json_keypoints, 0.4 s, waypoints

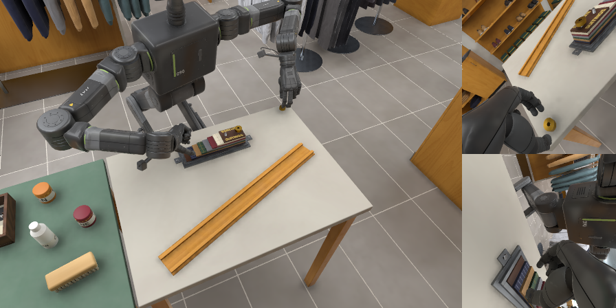R 367 -188 55, 16 59 -79, -96 26 0, 26, tips 15 18 125, 16 74 125, 7 44 74, -10 40 66, -21 39 59. L 391 255 47, 0 0 -100, -87 50 0, 41, tips 15 -18 124, 23 -75 125, 6 -75 125, -10 -40 66, -21 -39 60. Base. Camera 1026 -527 872, -50 40 -76, 63 78 0
{"right": {"points": [347.7, -258.7, 149.2, 389.4, -193.6, 54.7, 345.5, -181.5, 54.6], "thumb": [15.3, 18.4, 124.7], "index": [15.6, 74.1, 125.5], "middle": [6.6, 43.7, 74.2], "ring": [-10.2, 40.3, 65.9], "little": [-21.2, 38.9, 59.4]}, "left": {"points": [391.1, 254.8, 166.7, 364.8, 270.5, 46.7, 418.0, 239.8, 46.8], "thumb": [14.7, -18.4, 124.0], "index": [23.5, -74.6, 125.3], "middle": [6.1, -74.9, 125.2], "ring": [-9.7, -39.9, 66.0], "little": [-21.4, -38.8, 59.6]}, "base": [0.0, 0.0, 0.000]}

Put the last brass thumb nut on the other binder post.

{"right": {"points": [347.8, -258.7, 149.2, 389.5, -193.5, 54.7, 345.5, -181.5, 54.6], "thumb": [15.4, 18.3, 124.7], "index": [15.7, 74.2, 125.5], "middle": [6.6, 43.8, 74.3], "little": [-21.6, 38.7, 58.8]}, "left": {"points": [393.1, 253.1, 136.5, 366.7, 268.8, 16.5, 420.0, 238.0, 16.6], "thumb": [14.8, -18.3, 123.9], "index": [23.5, -74.6, 125.1], "middle": [6.1, -75.2, 125.1], "ring": [-9.8, -39.8, 65.9], "little": [-21.0, -39.3, 59.2]}, "base": [-0.1, 0.0, 0.000]}
